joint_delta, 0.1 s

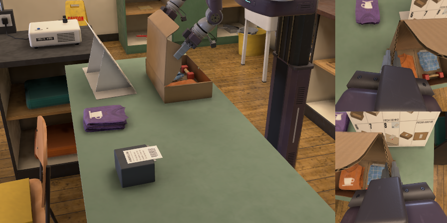R joints 9 37 46 92 -27 -37 2, 517 -198 226, 64 18 -75, 28 -96 2, 7. L joints 4 48 28 108 -15 -45 -3, 503 179 224, 65 -14 -75, -23 -97 -2, 7. Torso joints 947. Base. Camera 910 1769 815, -20 -86 -47, -97 23 -1

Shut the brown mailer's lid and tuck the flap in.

R472491529506589462483498 L462500519507586458504498
